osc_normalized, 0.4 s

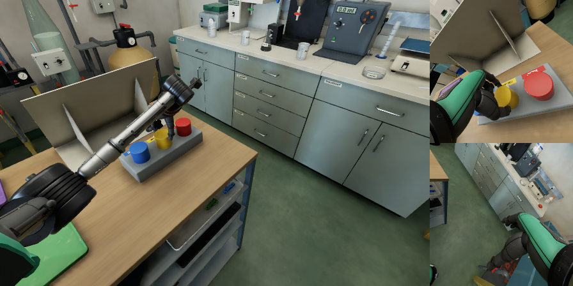R 382 -320 257, -1 0 -100, 100 0 -1, 96, tips 15 -12 123, 21 106 124, 4 106 125, -13 107 122, -28 104 102. L 564 357 97, 0 3 -100, -25 -97 -2, 31, tips 15 -16 124, 15 -79 125, 6 -45 63, -10 -43 56, -22 -42 51. Base. Head 17 39. Camera 104 26 532, 71 23 -67, 30 -96 -1

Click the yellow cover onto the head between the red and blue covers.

[0.000, 0.000, 0.000, 0.000, 0.000, 0.000, -1.00, 0.000, 0.000, 0.000, 0.000, 0.000, 0.000, 0.000, 0.000, 0.000, 0.000, 0.000, 0.000, 0.000, 0.000, 0.000, -0.004, 0.003, -0.011, 0.000, 0.000, 0.000, 0.25, -0.001, 0.118, 0.017, -0.008, -0.123, 0.016, 0.000, 0.000, 0.000, 0.000, 0.000, 0.000, 0.000, 0.000, 0.000, 0.000, 0.000, 0.000, 0.000, 0.000]
